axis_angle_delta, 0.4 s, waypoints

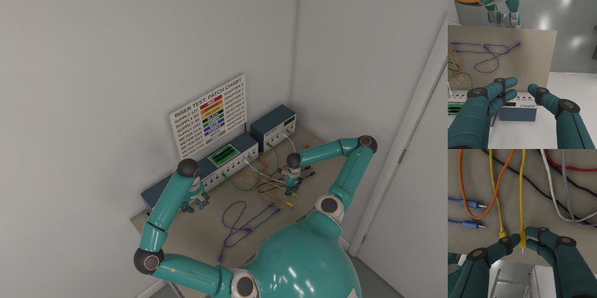R 334 -307 899, -2 -1 -100, 27 -96 1, 6, tips 0 -11 142, 12 12 145, -12 12 145. L 368 189 1222, 5 1 -100, -1 100 1, 16, tips 0 18 146, 12 -16 146, -12 -16 146. Base. Camera -308 472 2305, 57 -37 -74, -61 -79 -8

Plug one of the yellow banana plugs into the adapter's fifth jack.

right position: 2.1 0.6 8.6; rotation: -0.03 0.07 1.00 22.0; gripper: 0.0; thumb: 0.0 1.9 -1.0; index: 0.0 -1.6 -0.7; middle: 0.0 -1.6 -0.7
left position: 0.0 0.0 0.0; thumb: 0.0 0.0 0.0; index: 0.0 0.0 0.0; middle: 0.0 0.0 0.0
base: 0.0 0.0 0.0
